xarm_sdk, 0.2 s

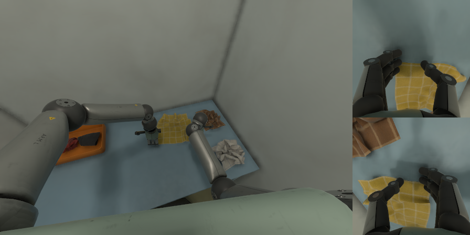R 572 -193 830, 23 -5 -97, -97 -2 -23, 33, tips 0 -26 145, 23 25 146, 0 25 146, -23 37 148. L 568 91 832, 19 4 -98, 98 -2 19, 41, tips 0 30 145, 23 -29 147, 0 -29 147, -23 -34 147. Base. Head -7 52. Camera 130 -9 1590, 61 -7 -79, -12 -99 0
right.set_servo_cartesian([572.2, -193.2, 829.5, -166.6, -2.9, -89.8])
right.set_gripper_position(224)
right.move_thumb(0.0, -26.0, 145.3)
right.move_index(23.0, 25.0, 146.2)
right.move_middle(0.0, 24.9, 146.4)
right.move_ring(-23.0, 36.7, 148.1)
left.set_servo_cartesian([568.5, 90.9, 832.4, 169.2, -2.7, 89.2])
left.set_gripper_position(277)
left.move_thumb(0.0, 30.3, 145.1)
left.move_index(23.0, -28.6, 146.8)
left.move_middle(0.0, -28.5, 146.8)
left.move_ring(-23.0, -33.8, 147.2)
base.move(0.0, 0.0, 0.0)
head.move(-6.8, 51.7)

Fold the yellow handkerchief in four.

right.set_servo_cartesian([577.9, -183.1, 830.4, -171.2, -2.2, -88.2])
right.set_gripper_position(281)
right.move_thumb(0.0, -30.4, 145.2)
right.move_index(23.0, 28.7, 146.2)
right.move_middle(0.0, 28.6, 146.4)
right.move_ring(-23.0, 39.3, 147.0)
left.set_servo_cartesian([569.7, 80.8, 832.6, 173.1, -2.1, 87.8])
left.set_gripper_position(281)
left.move_thumb(0.0, 30.2, 145.0)
left.move_index(23.0, -28.4, 146.7)
left.move_middle(0.0, -28.8, 146.7)
left.move_ring(-23.0, -29.7, 147.2)
base.move(-0.1, 0.1, 0.0)
head.move(-6.7, 51.6)
